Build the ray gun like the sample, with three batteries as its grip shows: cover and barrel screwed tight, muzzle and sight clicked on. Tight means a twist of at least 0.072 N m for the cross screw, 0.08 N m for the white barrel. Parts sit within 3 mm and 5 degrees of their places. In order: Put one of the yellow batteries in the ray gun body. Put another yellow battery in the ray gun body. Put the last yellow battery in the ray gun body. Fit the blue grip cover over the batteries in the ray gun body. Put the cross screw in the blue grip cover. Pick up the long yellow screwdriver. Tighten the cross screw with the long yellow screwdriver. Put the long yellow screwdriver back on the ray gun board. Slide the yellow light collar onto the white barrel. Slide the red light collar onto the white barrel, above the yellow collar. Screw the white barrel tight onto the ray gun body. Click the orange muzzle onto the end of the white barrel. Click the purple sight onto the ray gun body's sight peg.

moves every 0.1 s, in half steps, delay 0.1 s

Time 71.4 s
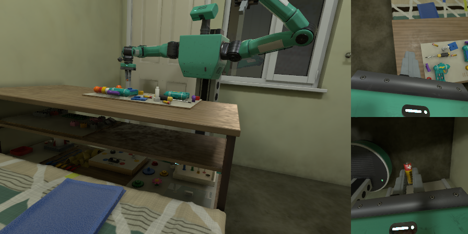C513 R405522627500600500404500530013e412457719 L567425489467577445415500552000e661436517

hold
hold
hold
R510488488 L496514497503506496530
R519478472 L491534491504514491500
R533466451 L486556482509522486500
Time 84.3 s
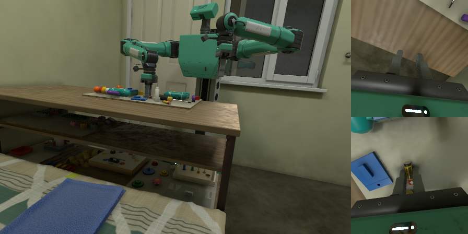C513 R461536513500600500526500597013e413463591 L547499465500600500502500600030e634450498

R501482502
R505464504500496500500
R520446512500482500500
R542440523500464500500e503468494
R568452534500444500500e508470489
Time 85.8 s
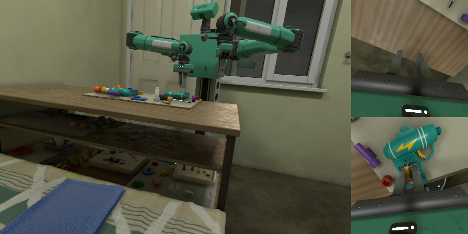C513 R511521536500600499407500538013e429455575 L547499465500600500502500600030e634451498

R515530510500486500500
R502520504
R499506503
hold
hold
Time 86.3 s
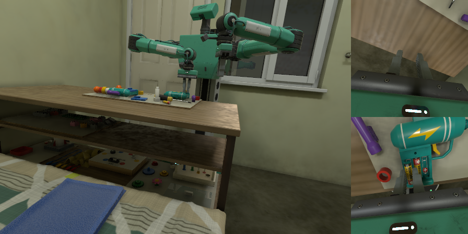C513 R514527538500600499404500528013e430458574 L547499465500600500502500600030e634450498

hold
R499502503
R500506504
R500510504
R500510504
R499512503
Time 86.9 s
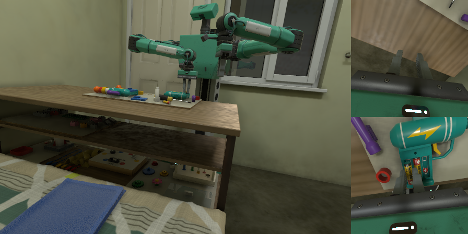C513 R514528538500600499404500528013e430459574 L547499465500600500502500600030e634451498

R499510503
R499498503
hold
hold
hold
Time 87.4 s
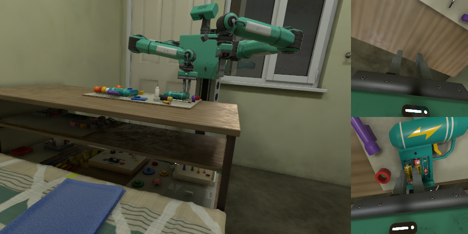C513 R514529538500600499404500528013e430459574 L547499465500600500502500600030e634451498

hold
hold
R499498503500500500510
R499498503500498500506
hold
R499498503500500500500
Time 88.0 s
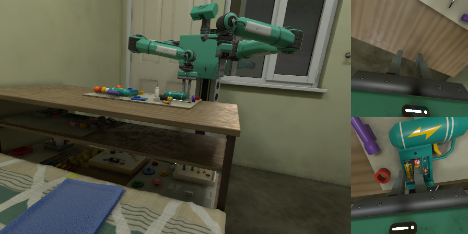C513 R514529538500600500404500527019e430459574 L547499465500600500502500600030e634451498

hold
R499494503
R500490500
R500488500
R499490503
R499492503
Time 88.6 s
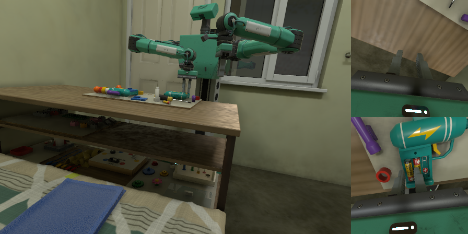C513 R514527538500600500404500527019e430458574 L547499465500600500502500600030e634451498

hold
hold
R499500503500500500496
hold
R499498503500500500496
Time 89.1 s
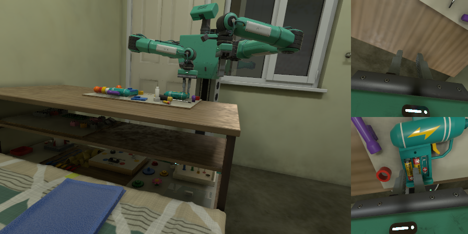C513 R514527538500600500404500527015e430458574 L547499465500600500502500600030e634451498

hold
R501498502500500500497
hold
R499500503
R499504503
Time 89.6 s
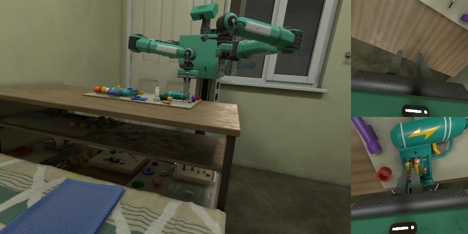C513 R514527538500600500404500527008e430458574 L547499465500600500502500600030e634451498

R499508503
R499508503
R499510503499500498503
R499512503500500500503
R499514503500500500497
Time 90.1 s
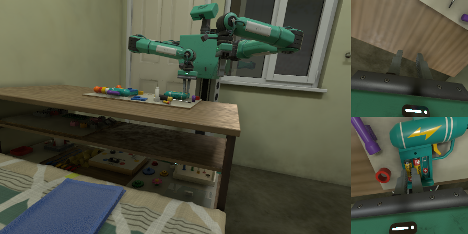C513 R514529538500600500404500527012e430459574 L547498465500600500502500600030e634451498

R499514503500500500497
R499516503500500500504
R499518503
R499520503
R498500501
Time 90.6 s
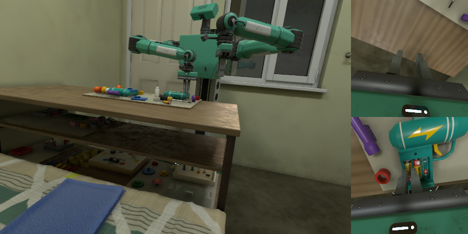C513 R514529538500600500404500527007e431460574 L547498465500600500502500600030e634451498

hold
R499500503
R500500504
hold
hold
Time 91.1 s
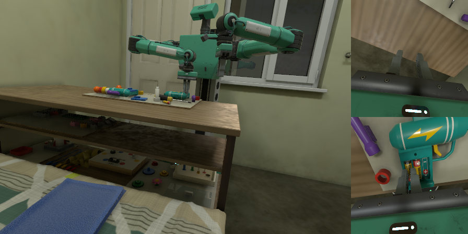C513 R514529538500600500404500527006e430460574 L547499465500600500502500600030e634451498

R497484499500496500500
R493470488500490500524
R481466456500476500500
R468472427500460500500
R456484401500446500500
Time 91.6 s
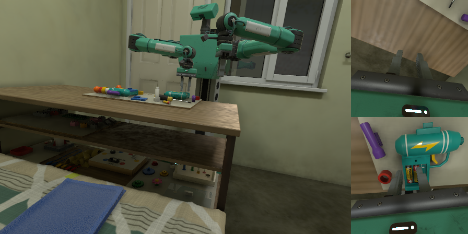C513 R511523529500600500401500510030e431457574 L547498465500600500502500600030e634451498

R453492389500440500500e517498489
R450496384500436500500e530496480
R449496382498434501500
R450496384498434501500
R451494386498436501500
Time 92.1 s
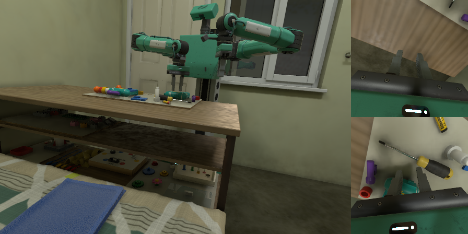C513 R497522497500600501411501454030e438457569 L547499465500600500502500600030e634451498

R456500399498442501500
R463508413498450501500e565508470
R475516441498466501500e554512478
R485520467498480501500
R494516489
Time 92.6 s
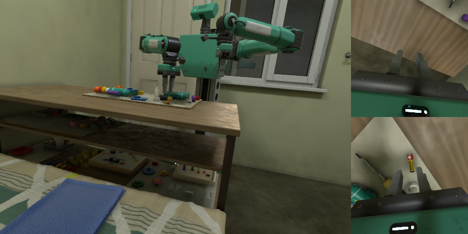C513 R489525478500600501435501424030e452460562 L547499465500600500502500600030e634450498

hold
hold
hold
R500510504497506499500
R500524504497510499500
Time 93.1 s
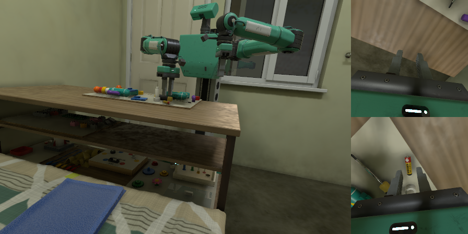C513 R489527477500600500434500425030e452461562 L547499465500600500502500600030e634450498

R501534506500510500500
R502536504500508500500
R502532504
R499524503498502501496
R499512503
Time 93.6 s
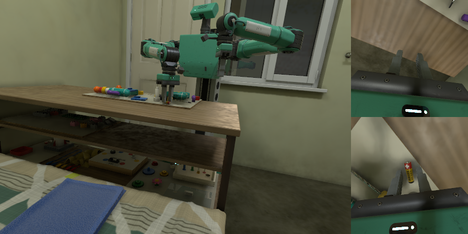C513 R489536477500600499430500429025e452466562 L547499465500600500502500600030e634450498

R499502503500500500496
hold
R500498504500500500496
hold
R499498503499500498496
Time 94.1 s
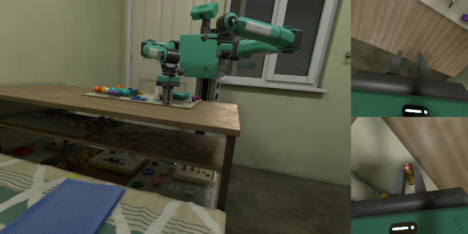C513 R489537478500600500430499429017e453467563 L547499465500600500502500600030e634450498

hold
R499498503500500500496
hold
R500494504
R500480504500498500500
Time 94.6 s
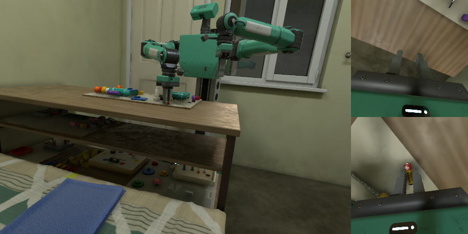C513 R489536478500600500430500429013e452467563 L547499465500600500502500600030e634450498

R501464511500492500500e492478502
R506450533500472500500e471468509
R512446557500450500500e451468519
R518458577500430500500e443478526
R521476586500420500500e446486526
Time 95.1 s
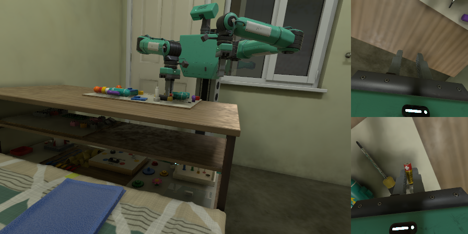C513 R492526488500600499457499410013e442459567 L547499465500600500502500600030e634451498

R523486590500416500500e452490525
R523488590503416501500e456492528
R524488592503416501500e463494524
R523490590501416502500e467492522
R523488590500416500500
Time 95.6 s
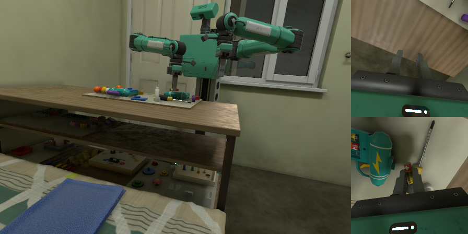C513 R498523511500600499532499405013e430456574 L547499465500600500502500600030e634450498

R524488592502416499500
R522488593503416501500
R523492590501418502500e479494516
R521504582500422500500e484498513
R518518572500432500500e488508511
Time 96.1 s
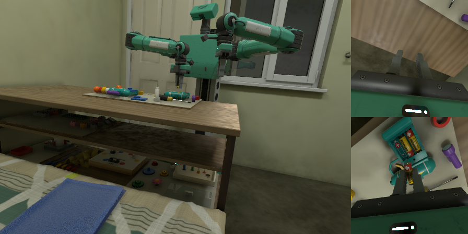C513 R504521534500600499588499453013e424454579 L547498465500600500502500600030e634450498

R512530548502456499500e494518506
R506530524502480499500
R500520509500494500500
hold
hold
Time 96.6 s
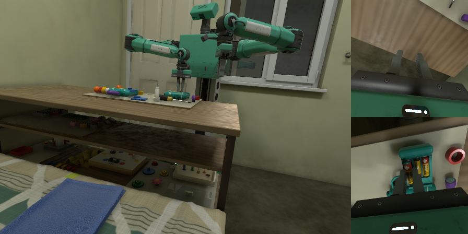C513 R505527540500600499596500473013e423457580 L547499465500600500502500600030e634450498

hold
R501500502
R501506502
R501510502500502500500
R501510502
R501510502
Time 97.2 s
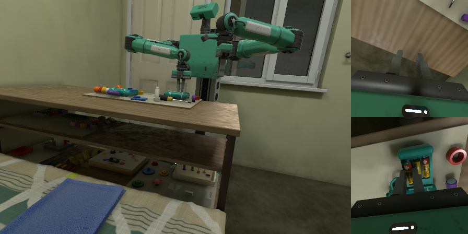C513 R506529540500600499596500472013e423458580 L547499465500600500502500600030e634450498

R499498503
hold
hold
hold
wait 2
R501498502500500500510
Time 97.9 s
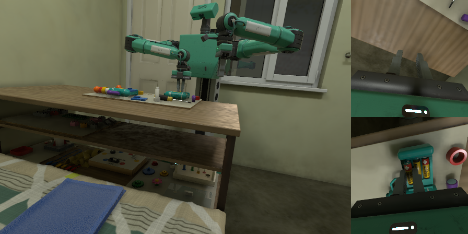C513 R506529540500600499596500472013e423458580 L547499465500600500502500600030e634450498

R501498502500500500506
hold
hold
hold
R499496503
R499492503
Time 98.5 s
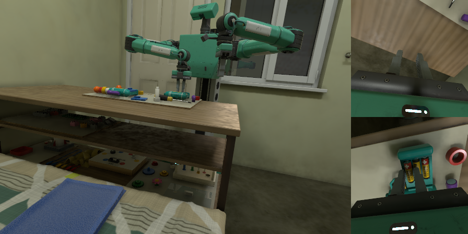C513 R506529540500600499596500472019e423458580 L547499465500600500502500600030e634450498

R499488503
R499488503
R499492503
hold
R499498503500500500496
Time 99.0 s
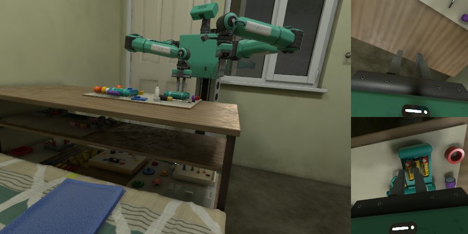C513 R506527540500600499596500472019e423457580 L547499465500600500502500600030e634450498

hold
R499498503500500500496
hold
R499498503500500500497
hold
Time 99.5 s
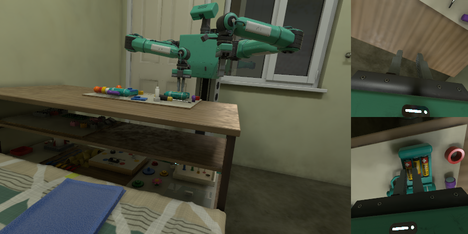C513 R506527540500600500596500472008e423457580 L547499465500600500502500600030e634450498

hold
R499502503
R499506503
R499510503
R499510503500500500503
R499512503500500500503
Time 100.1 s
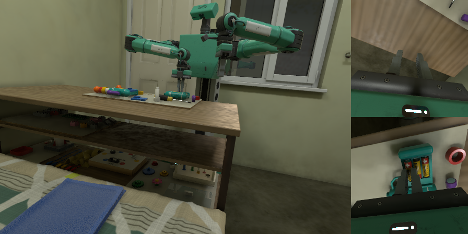C513 R506528540500600500596500472008e423458580 L547499465500600500502500600030e634450498

R499514503500500500497
R498514501500500500497
R498516501500500500503
R499518503
R499522503
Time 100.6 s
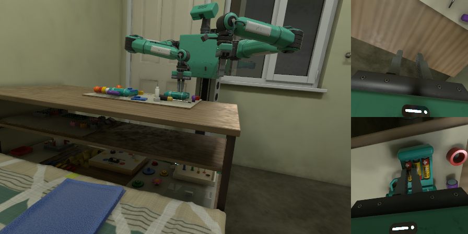C513 R506529540500600500596499472007e423459580 L547498465500600500502500600030e634450498

R498500501
hold
hold
hold
hold
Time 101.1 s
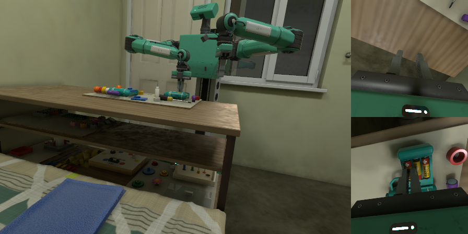C513 R506529540500600500596500472005e423459580 L547499465500600500502500600030e634450498

hold
R495484498500504500500
R483468489500512500529
R455466467500530500500
R430476444500548500500
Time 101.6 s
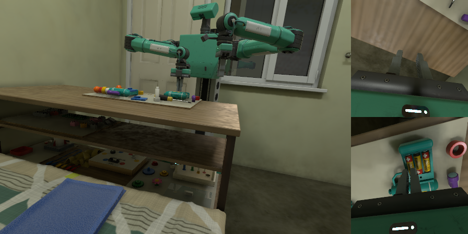C513 R501525537500600500592500462026e421457582 L547499465500600500502500600030e634450498

R409484426500562500500
R398488418498570501500e479492520
R397492417498572501500e485492515
R399492416497572499500e496502505
R399494416499572498500e500504500
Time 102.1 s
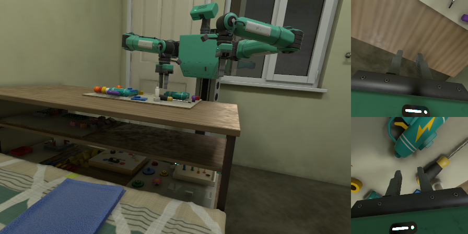C513 R475522515500600500552500415034e416455586 L547498465500600500502500600030e634450498

R398494418500572500500
R405498424498566501500
R419502432498558501500
R443512456498540501500
R467518477498522501500
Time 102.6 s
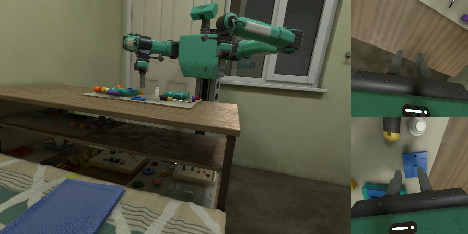C513 R452523496501600500500500400034e419457583 L547499465500600500502500600030e634451498

R488514490498508501500
hold
hold
hold
hold
hold
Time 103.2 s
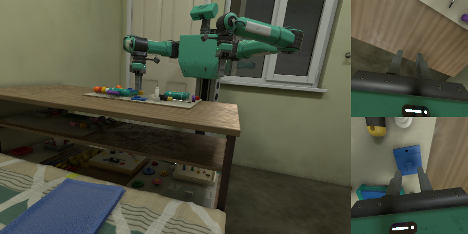C513 R451525495500600499496499400034e420459583 L547499465500600500502500600030e634451498

R499510503500502500500e506502494
R499522503
R500532504501500502500
R500538504
R499532503500500500500
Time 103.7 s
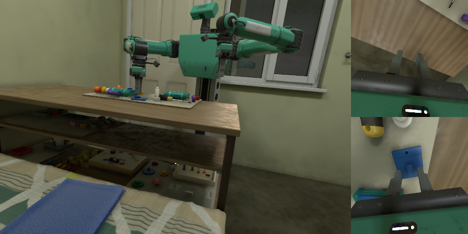C513 R451531495499600500495500400034e421461582 L547499465500600500502500600030e634450498

R499524503500500500495
R499512503
R501502502500500500495
hold
R501498502500500500495
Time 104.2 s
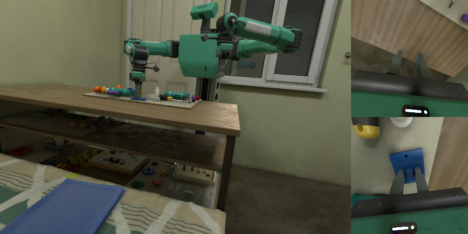C513 R451535495500600500495500400024e421463582 L547499465500600500502500600030e634450498

hold
R499498503499500498495
hold
R499498503500500500496
hold
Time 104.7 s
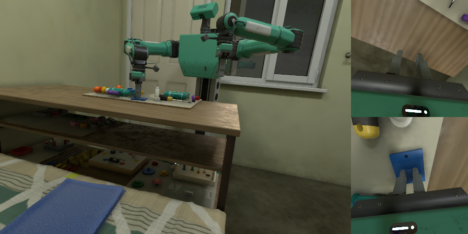C513 R451535495500600500495500400013e421463582 L547499465500600500502500600030e634450498

R499496503498500501496
R499482503
R500460504500500500505
R503434505500502500500e500466496
R509416509500508500500e497456499
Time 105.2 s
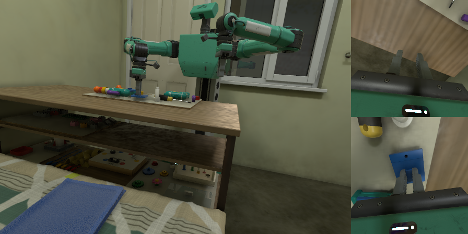C513 R451527495500600500495500400013e420459582 L547499465500600500502500600030e634450498

R530418527500528500500e489458506
R557436547500552500500e490468510
R580460562500570500500e491478509
R592478571499580498500e496484505
R594488575501582497500
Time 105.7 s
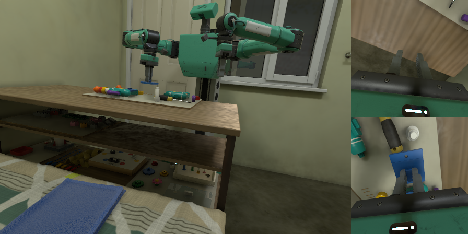C513 R467513507499600499449499414013e417450585 L547499465500600500502500600030e634450498

R594492575501584497500
R596490574501584497500
R598490575499586498500e515492485
R598490575500586500500e523484479
R596492574502582499500e529488473
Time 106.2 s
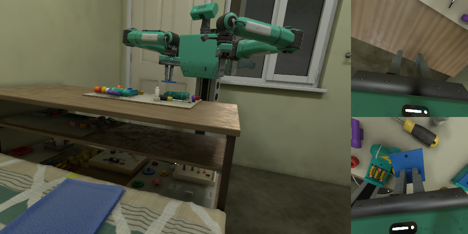C513 R492510526499600499403499474013e420447583 L547498465500600500502500600030e634450498

R592502571501580497500e531500472
R578516563499572498500e530504475
R556544545499552498500
R528560523499526498500
R510558510502510499500
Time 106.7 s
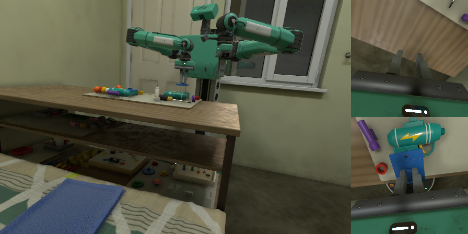C513 R510518539500600500404500527013e427450577 L547499465500600500502500600030e634451498

R503542505500504500500
R501522502
hold
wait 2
R496500502500498500500
R496504502
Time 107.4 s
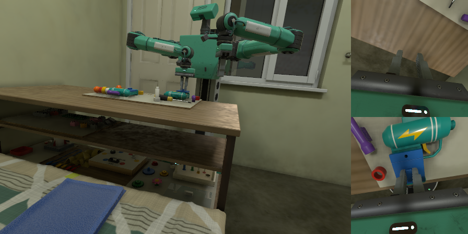C513 R510524539500600500404500529013e427454576 L547499465500600500502500600030e634451498

R496508502500498500500
R499510503
R499510503
R499510503
R499508503
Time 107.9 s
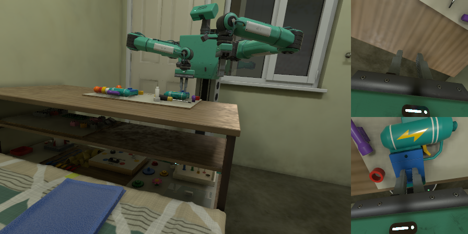C513 R510527539499600500404499527013e427456576 L547499465500600500502500600030e634451498

R499508503
R499498503
hold
hold
hold
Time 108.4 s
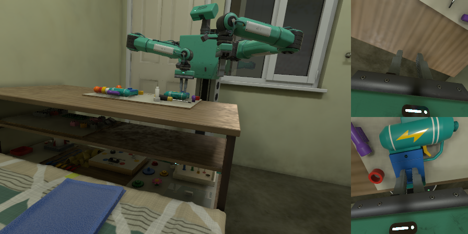C513 R510528539500600500404499527013e427456576 L547499465500600500502500600030e634451498

hold
hold
R501498502500500500517
hold
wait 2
R497496504
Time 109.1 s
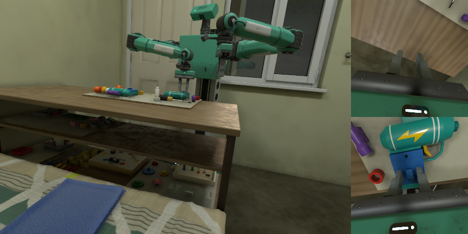C513 R510528539499600500404499527030e427456576 L547499465500600500502500600030e634451498

R491482505
R480468506499500498495
R448466509
R412474513
R382486517
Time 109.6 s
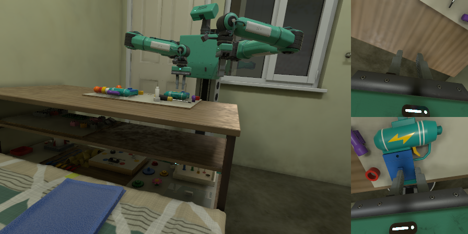C513 R499522541500600500404500527025e418453584 L547499465500600500502500600030e634451498

R370494519e420490592
R368498520501500502500e426490596
R368498520e434496598
R368500520e442500599
R368498520e451500596
